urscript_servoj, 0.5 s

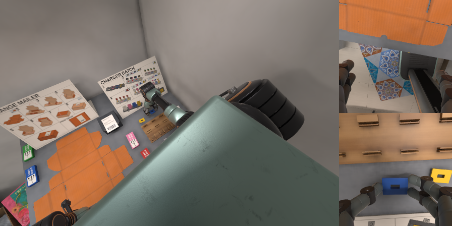R joints 18 5 71 5 -88 -84, 519 -276 53, 1 1 -100, 13 99 1, 39, tips 0 -29 145, 12 28 146, -12 27 146. L joints -31 16 134 14 -101 101, 251 268 141, 0 0 -100, 0 -100 0, 126, tips 0 75 145, 12 -74 147, -12 -74 147. Torso joints 870. Base. Camera 105 -51 816, 36 -35 -87, -69 -72 0
servoj([0.3152, 0.0829, 1.2348, 0.0844, -1.5373, -1.4669]) # right
rq_move(176) # right
set_thumb([0.000, -0.029, 0.145]) # right
set_index([0.012, 0.028, 0.146]) # right
set_middle([-0.012, 0.027, 0.146]) # right
servoj([-0.5413, 0.2717, 2.3367, 0.2382, -1.7713, 1.7617]) # left
rq_move(0) # left
set_thumb([0.000, 0.075, 0.145]) # left
set_index([0.012, -0.074, 0.147]) # left
set_middle([-0.012, -0.074, 0.147]) # left
set_torso([0.870])
set_base([0.000, 0.000, 0.0000])

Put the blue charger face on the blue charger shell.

servoj([0.0715, 0.1211, 1.7301, 0.1297, -1.7940, -1.5060]) # right
rq_move(205) # right
set_thumb([0.000, -0.026, 0.144]) # right
set_index([0.012, 0.026, 0.146]) # right
set_middle([-0.012, 0.025, 0.146]) # right
